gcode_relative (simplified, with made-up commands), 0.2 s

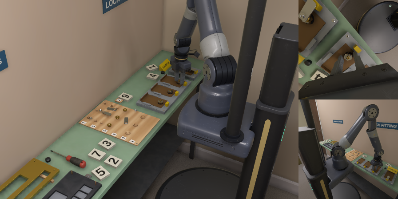R 326 -251 29, 0 1 -100, -88 47 0, 32. Base. Camera -260 1253 1008, 37 -74 -57, -89 -46 2

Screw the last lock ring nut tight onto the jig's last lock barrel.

G91 G1 X-0.5 Y0.2 Z-0.2 A-0.1 B0.0 C23.8 S32.3
